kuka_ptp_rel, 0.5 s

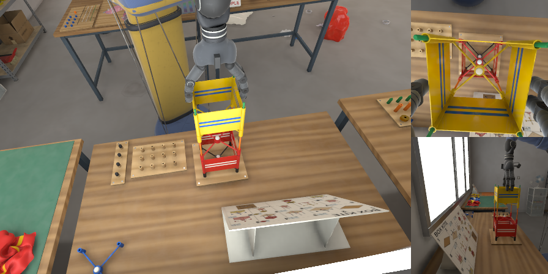R joints 113 29 -123 111 -64 10 104, 718 -134 408, 1 -1 -100, 42 91 -1, 143, tips 0 -85 177, 15 81 178, -15 81 178. Torso joints 882. Base. Camera 1150 -404 869, -54 27 -80, 53 85 -7

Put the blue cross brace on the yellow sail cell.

PTP_REL {A1 0.11, A2 0.06, A3 0.06, A4 0.02, A5 -0.09, A6 0.11, A7 -0.04}
GRIP(152.3)
SET_thumb({thumb_x 0.0, thumb_y -2.3, thumb_z -0.1})
SET_index({index_x 0.0, index_y 4.9, index_z 0.0})
SET_middle({middle_x 0.0, middle_y 5.0, middle_z -0.1})
